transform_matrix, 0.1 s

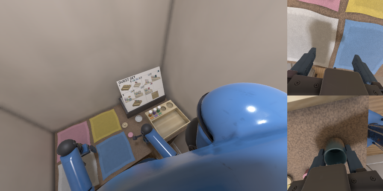R 294 -172 44, -1 0 -100, -100 -1 1, 51. L 377 237 147, 0 0 -100, 1 -100 0, 94. Base. Camera 97 -37 911, 55 -31 -78, -49 -87 0
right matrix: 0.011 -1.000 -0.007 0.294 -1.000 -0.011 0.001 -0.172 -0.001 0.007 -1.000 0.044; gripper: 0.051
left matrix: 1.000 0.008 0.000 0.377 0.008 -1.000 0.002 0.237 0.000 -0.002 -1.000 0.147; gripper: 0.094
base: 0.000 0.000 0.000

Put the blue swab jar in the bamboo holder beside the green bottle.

right matrix: 0.011 -1.000 -0.008 0.294 -1.000 -0.011 0.001 -0.175 -0.001 0.008 -1.000 0.063; gripper: 0.045
